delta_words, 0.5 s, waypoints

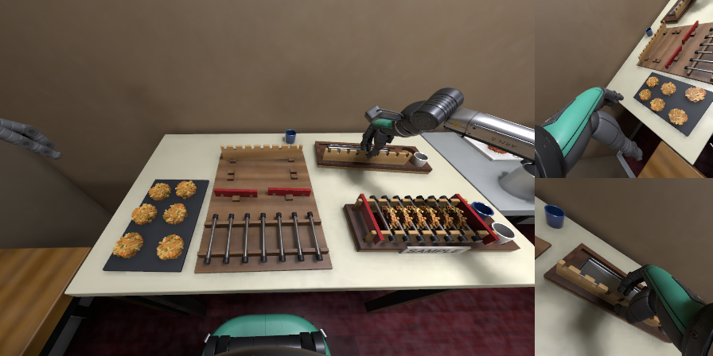R 318 356 439, -1 100 3, 10 -3 99, 22, tips 15 28 124, 24 65 126, 7 65 125, -10 40 66, -21 39 58. L -403 203 190, 1 100 0, -41 0 -91, 96, tips 15 12 123, 21 -106 124, 4 -106 125, -13 -107 122, -28 -104 102. Base. Camera 423, 0 74 67, 100 0 0

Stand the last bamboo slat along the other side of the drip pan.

R left 77 up 39 away 6 ccw 1 open 1t500499500i500501500m500502500r500500500l500500501 L right 0
